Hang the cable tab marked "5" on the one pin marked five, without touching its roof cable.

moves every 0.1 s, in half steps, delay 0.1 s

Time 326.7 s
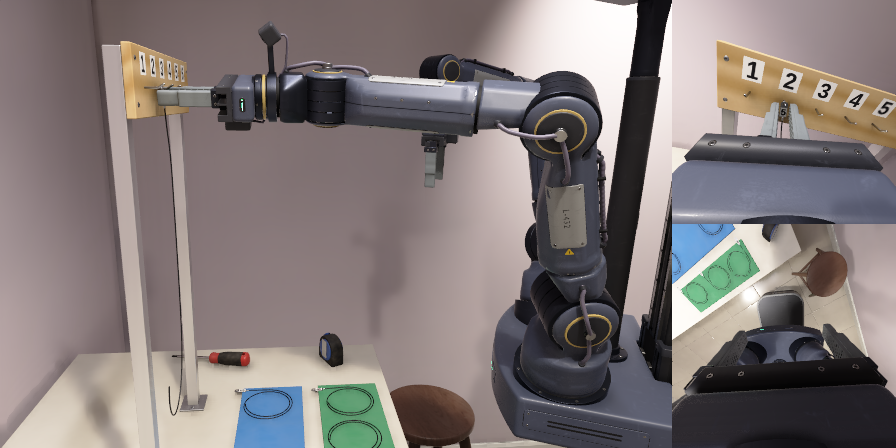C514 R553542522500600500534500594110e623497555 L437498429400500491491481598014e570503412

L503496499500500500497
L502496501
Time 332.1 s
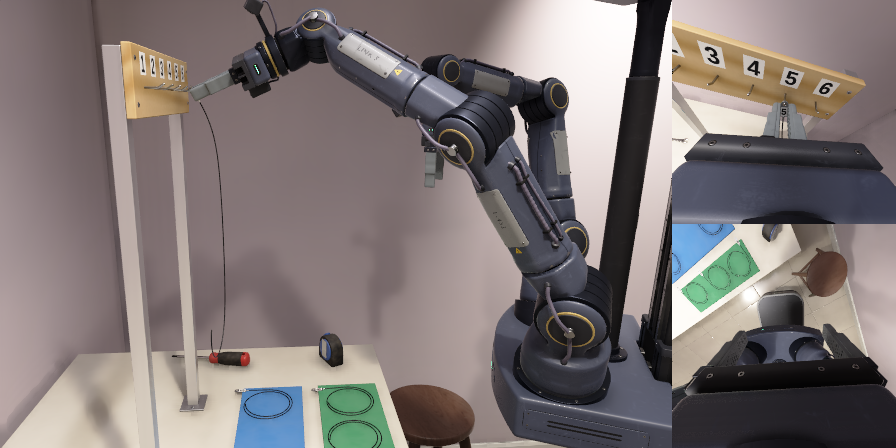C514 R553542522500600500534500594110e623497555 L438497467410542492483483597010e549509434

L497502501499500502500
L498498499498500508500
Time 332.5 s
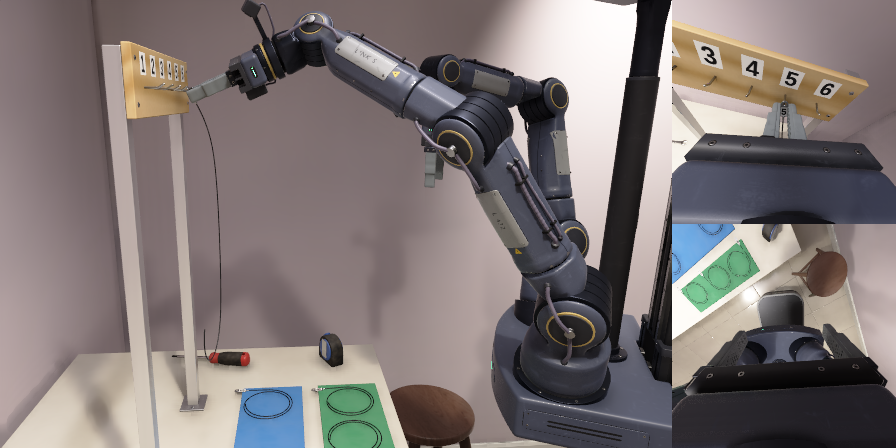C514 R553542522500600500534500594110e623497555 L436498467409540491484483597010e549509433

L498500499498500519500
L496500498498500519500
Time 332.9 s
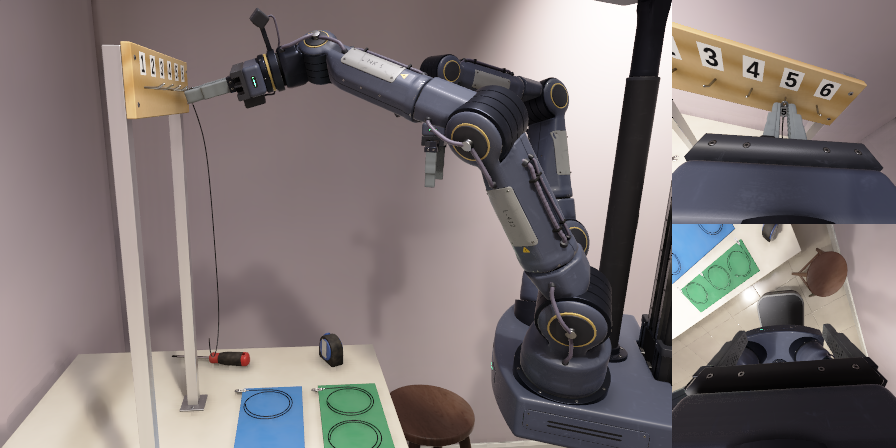C514 R553542522500600500534500594110e623497555 L435498466404527491486483597010e553507430

L500498500498500519500
L497498501498500519500
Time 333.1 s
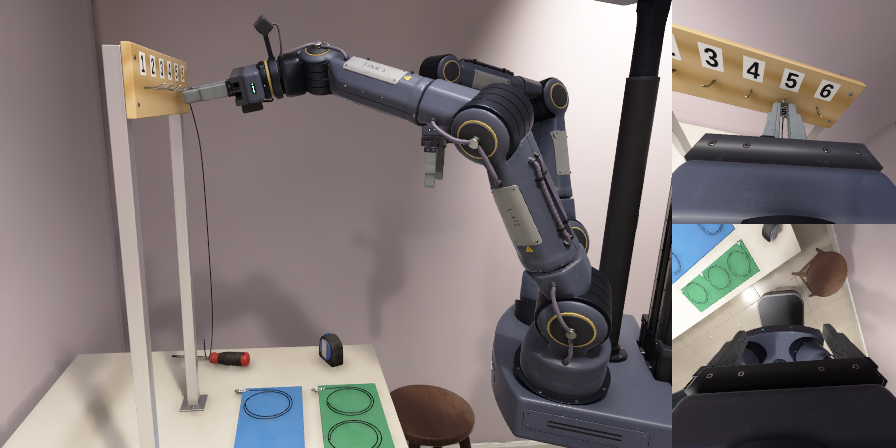C514 R553542522500600500534500594110e623497555 L435498466403521491487482597010e555506428

L497498501497500521500
L498498499498500519500
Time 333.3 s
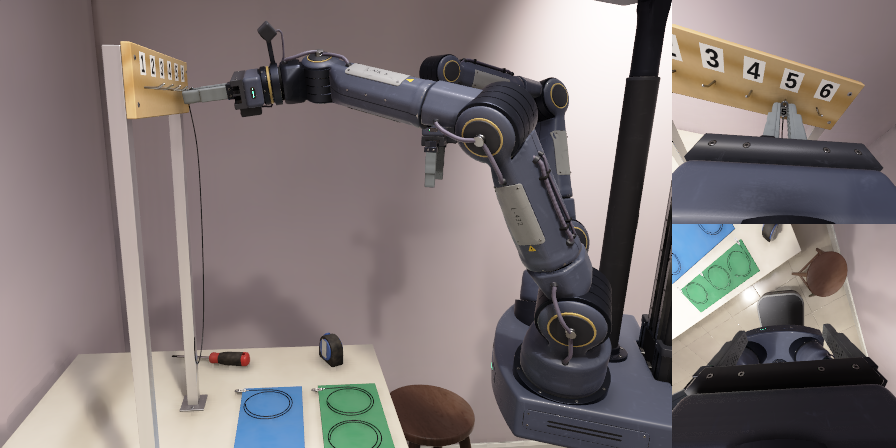C514 R553542522500600500534500594110e623497555 L434498466401513490488482598010e556505428

L498498499500500515500
L498498499499500511500
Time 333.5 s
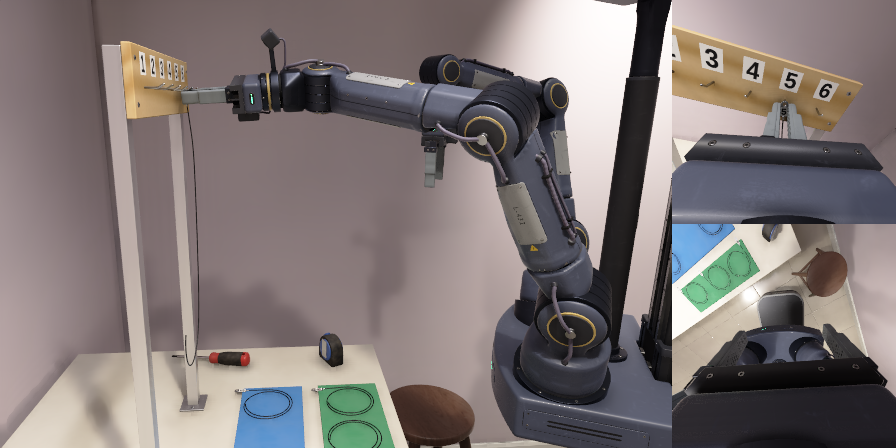C514 R553542522500600500534500594110e623497555 L434498466401506490490482598010e556505428

L500498500499500506500
L503498499498500504500
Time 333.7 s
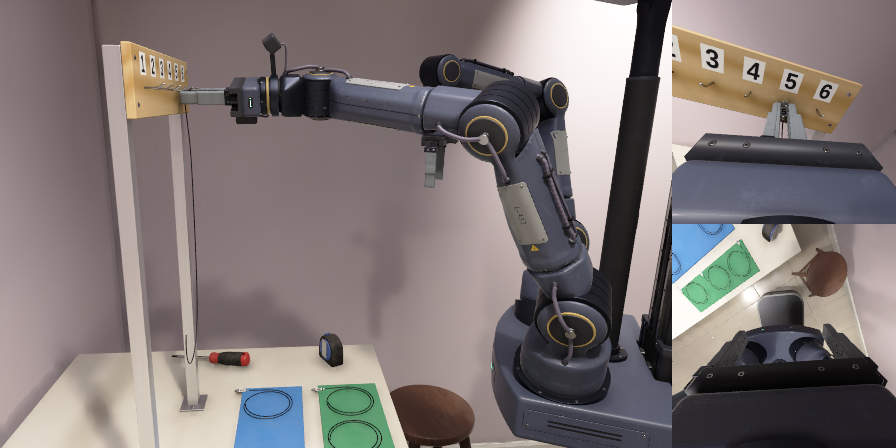C514 R553542522500600500534500594110e623497555 L433498466400502490490481598010e556505428

hold
hold
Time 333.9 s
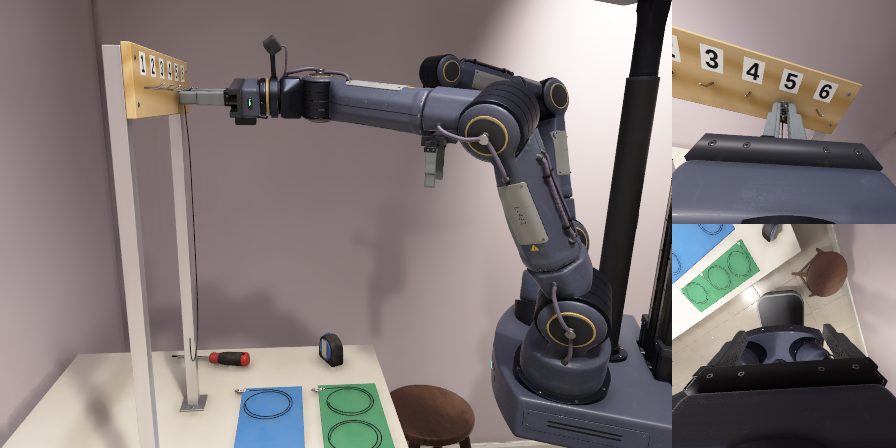C514 R553542522500600500534500594110e623497555 L433498466400500490491482598010e556505428

hold
hold
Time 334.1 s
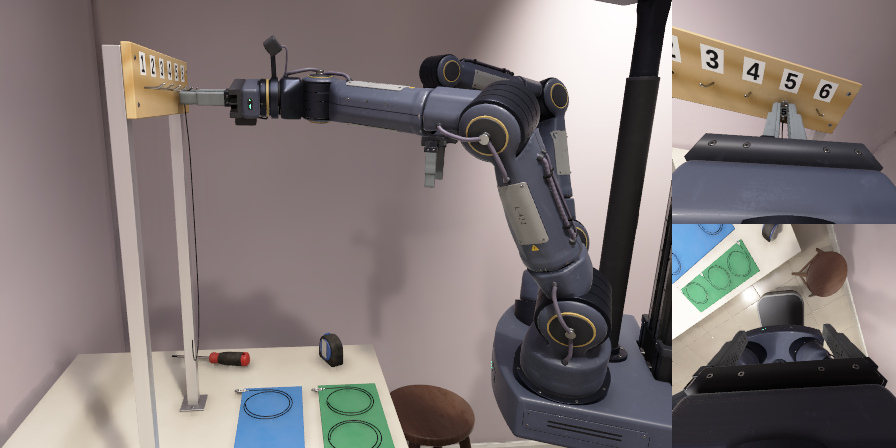C514 R553542522500600500534500594110e623497555 L433498466400500490491482598010e556505428

hold
L504498502500500500522
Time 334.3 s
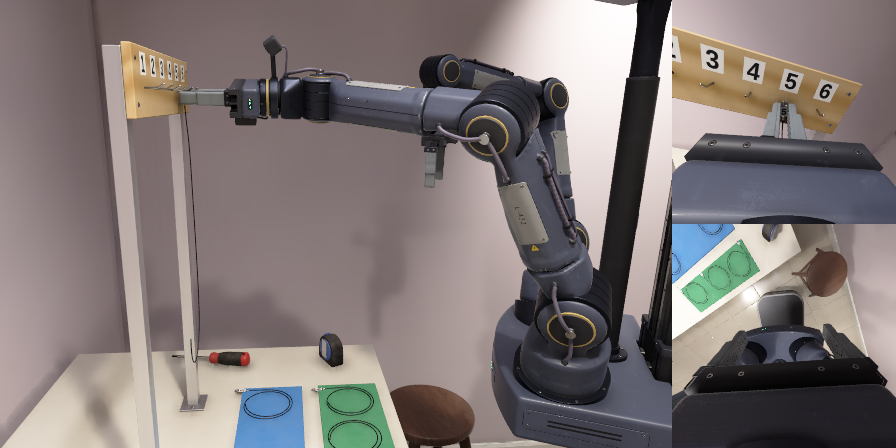C514 R553542522500600500534500594110e623497555 L433498466400500490491482598010e556505428

hold
hold
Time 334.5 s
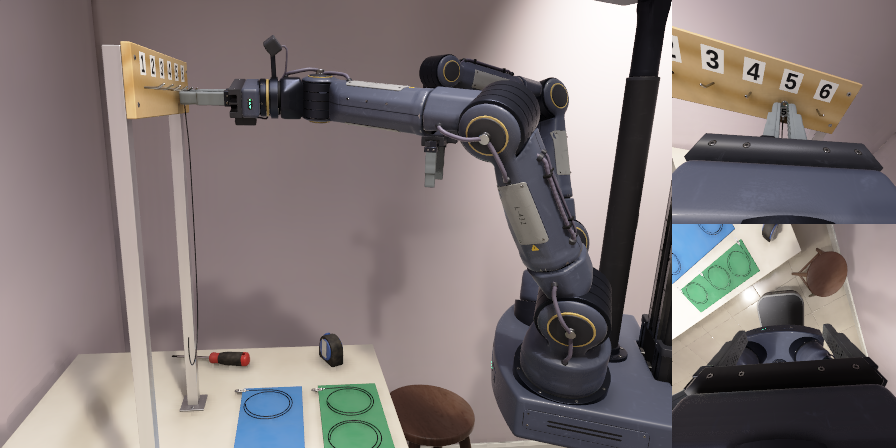C514 R553542522500600500534500594110e623497555 L433498466400500490490482598010e556505428

hold
L503498499
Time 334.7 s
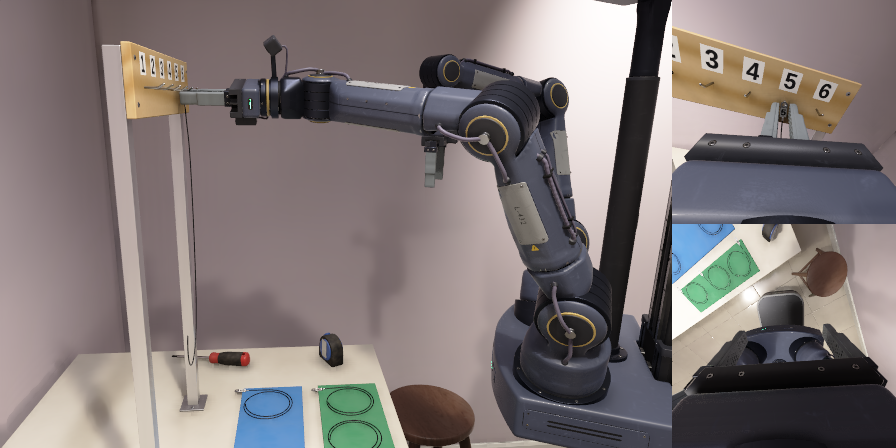C514 R553542522500600500534500594110e623497555 L433498466400500490491482598021e556505428

hold
hold
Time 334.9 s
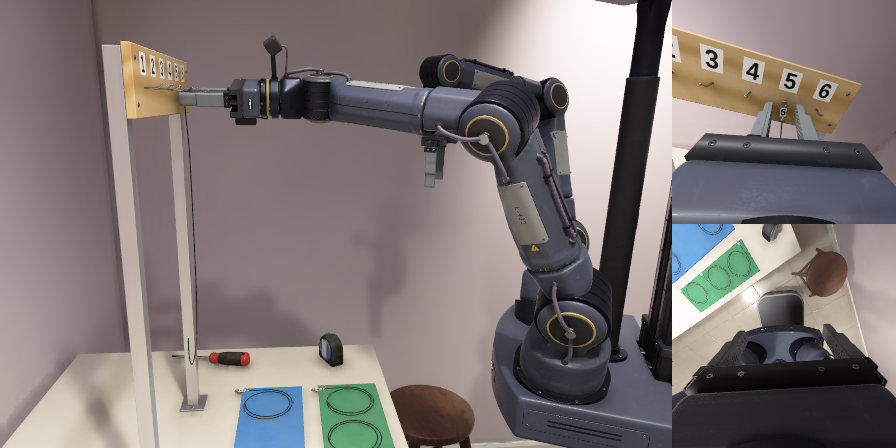C514 R553542522500600500534500594110e623497555 L433498466400500490491482598032e556505428

L506498501
L515498500
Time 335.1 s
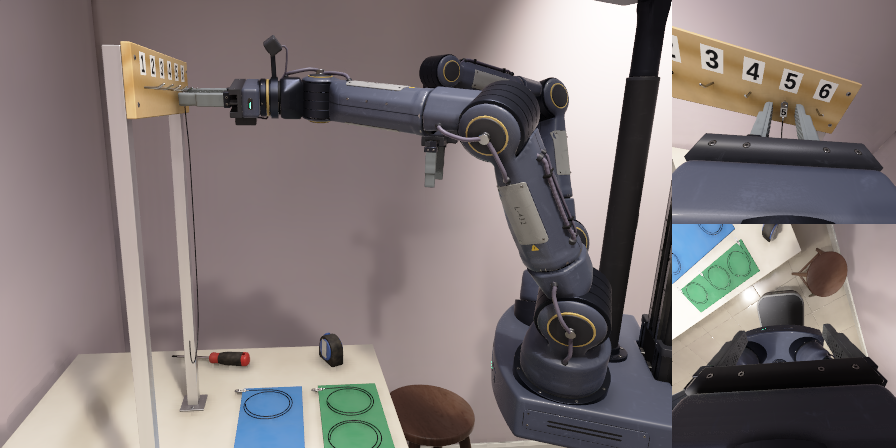C514 R553542522500600500534500594110e623497555 L433498466400500490491482598032e556505428

L528498502
L542498504
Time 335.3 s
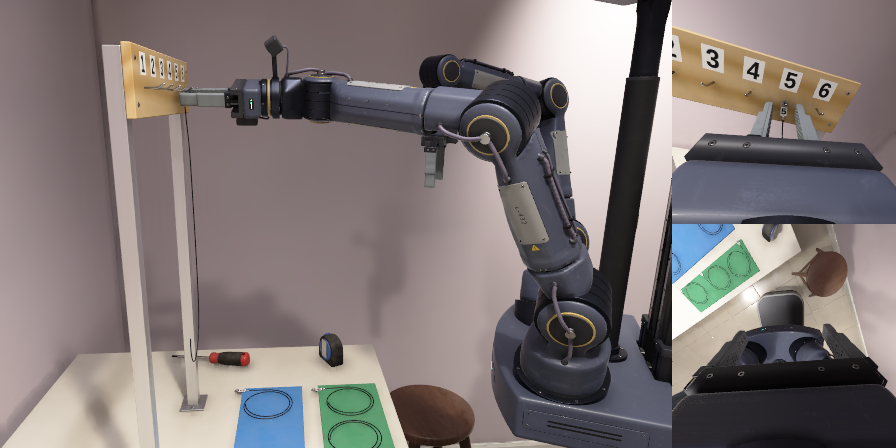C514 R553542522500600500534500594110e623497555 L434498466400500490491482598032e557505427

L561498506
L575496508
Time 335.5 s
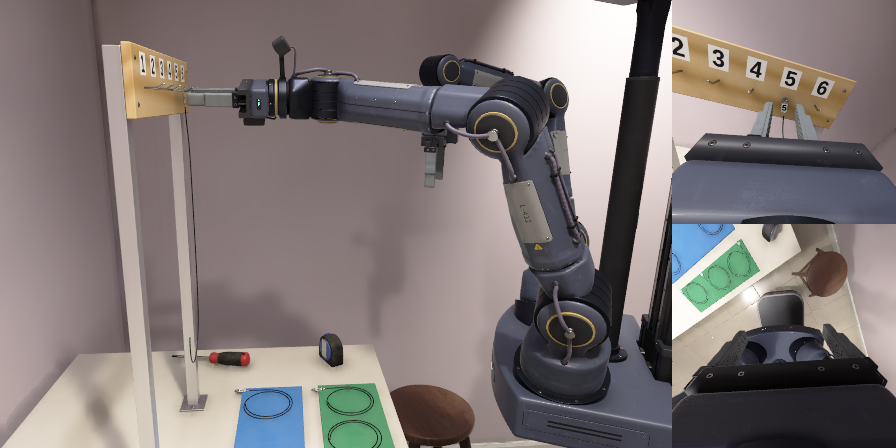C514 R553542522500600500534500594110e623497555 L438498466400500490491482598032e560503426

L584498508
L583498507
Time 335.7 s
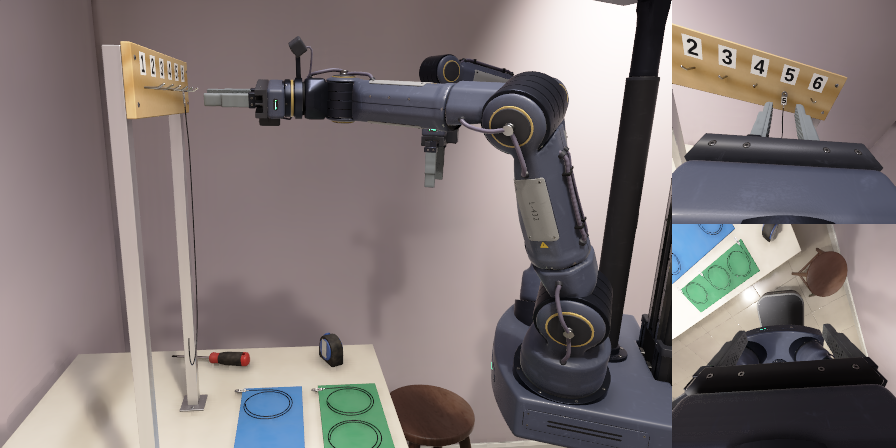C514 R553542522500600500534500594110e623497555 L445498467400500491491482598032e565502424

L569498508
L550498506
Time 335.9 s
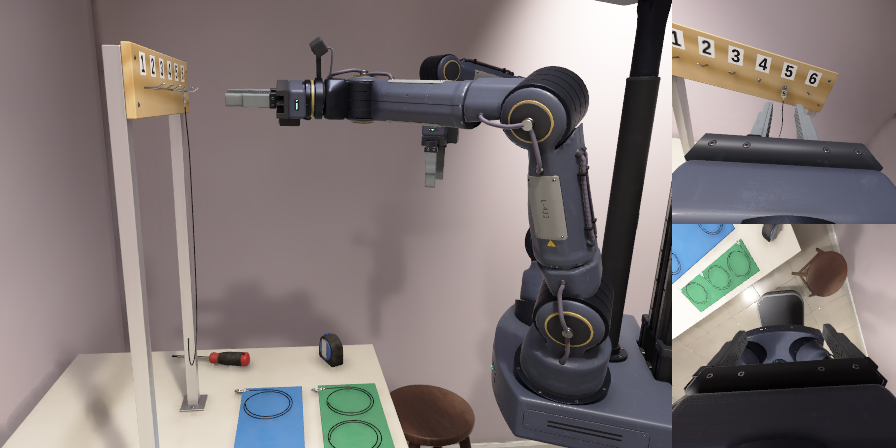C514 R553542522500600500534500594110e623497555 L454498468400500491491482598032e570500421

L527500504
L511500501
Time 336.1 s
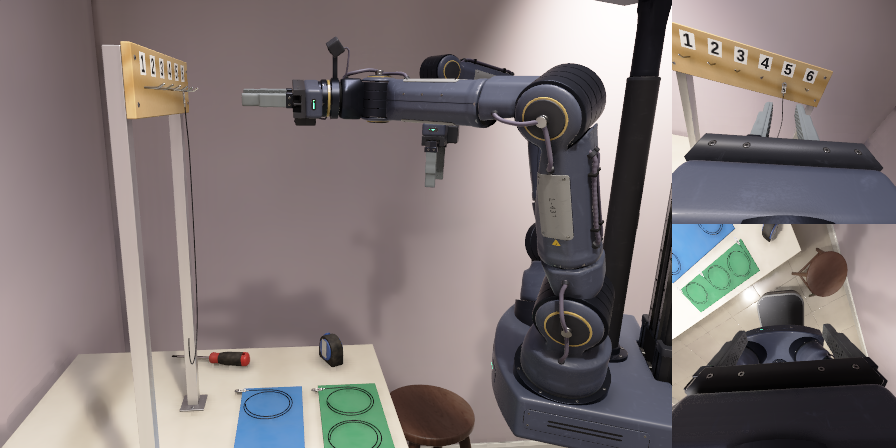C514 R553542522500600500534500594110e623497555 L460498469400500491491482598032e574500419

hold
hold
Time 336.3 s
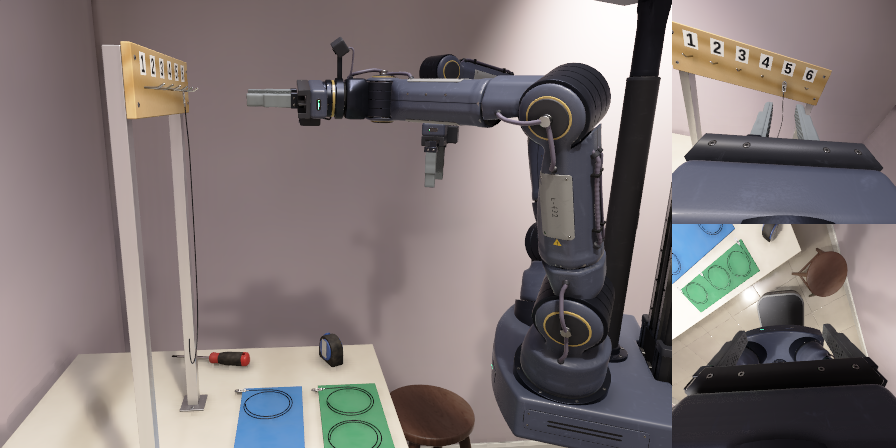C514 R553542522500600500534500594110e623497555 L461498469400500490491482598032e574499419

hold
hold
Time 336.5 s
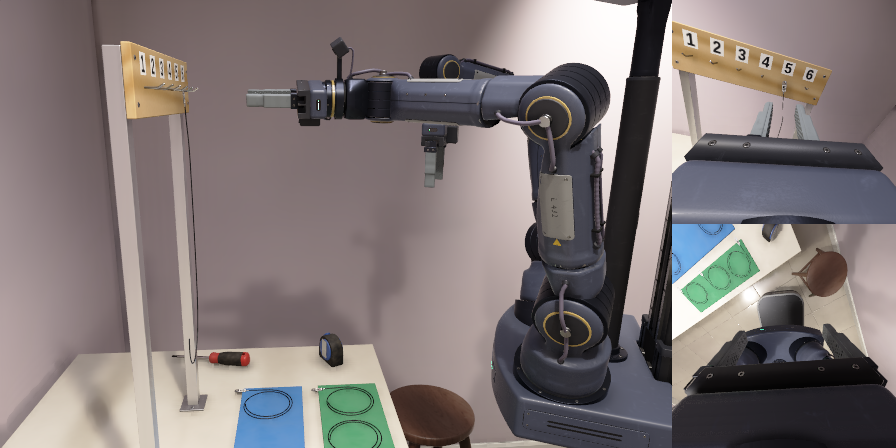C514 R553542522500600500534500594110e623497555 L461498469400500490491482598032e574499419

hold
hold
